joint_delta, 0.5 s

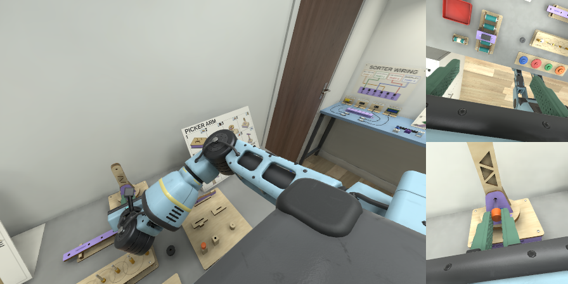R joints 96 8 -119 94 6 -84 -61, 572 -8 101, 95 -2 -31, -2 -100 0, 14. L joints 5 128 25 102 130 -93 24, 373 400 418, 0 0 -100, 0 -100 0, 110. Torso joints 493. Base. Head -37 35. Camera 116 -53 579, 66 -49 -57, -60 -80 0

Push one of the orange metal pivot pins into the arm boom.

R499500501489501511498486 L498501501498500500499500
